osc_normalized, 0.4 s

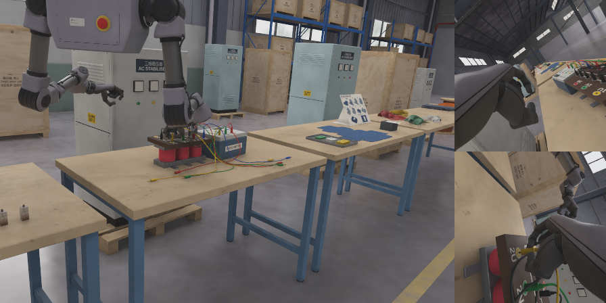R 420 -140 153, 49 29 -82, -14 96 26, 0, tips 13 35 108, 22 55 110, 5 45 63, -12 43 56, -28 41 51. L 513 172 285, 43 -43 -80, -61 51 -60, 10, tips 15 -29 108, 22 -64 109, 5 -44 75, -11 -40 66, -27 -37 59. Base. Camera -1229 -610 552, 96 12 -26, 14 -99 7

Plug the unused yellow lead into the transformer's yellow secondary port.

[-0.017, -0.010, -0.032, -0.071, 0.310, -0.023, 0.99, 0.009, 0.020, -0.012, 0.000, -0.025, -0.020, 0.000, 0.000, 0.000, 0.000, 0.000, 0.000, 0.000, 0.000, 0.000, 0.000, 0.000, 0.000, 0.000, 0.000, 0.000, 0.79, 0.000, 0.000, 0.000, 0.000, 0.000, 0.000, 0.000, 0.000, 0.000, 0.000, 0.000, 0.000, 0.000, 0.000, 0.000, 0.000, 0.000, 0.000]
